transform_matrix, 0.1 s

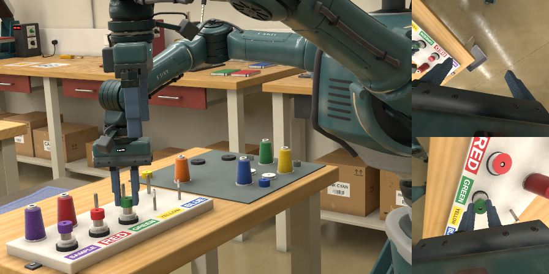R 514 -153 67, 0 0 -100, 100 -2 0, 23. L 448 129 280, 0 0 -100, 0 100 0, 110. Base. Camera 339 1143 479, 1 -98 -22, -100 0 -5
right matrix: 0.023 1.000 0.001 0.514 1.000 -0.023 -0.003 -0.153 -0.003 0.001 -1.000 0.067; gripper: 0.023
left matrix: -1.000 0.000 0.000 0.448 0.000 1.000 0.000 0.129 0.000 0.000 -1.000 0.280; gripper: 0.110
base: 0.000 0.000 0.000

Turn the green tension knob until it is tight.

right matrix: 0.522 0.853 0.000 0.512 0.853 -0.522 -0.003 -0.152 -0.003 0.001 -1.000 0.067; gripper: 0.000
left matrix: -1.000 0.000 0.000 0.448 0.000 1.000 0.000 0.130 0.000 0.000 -1.000 0.280
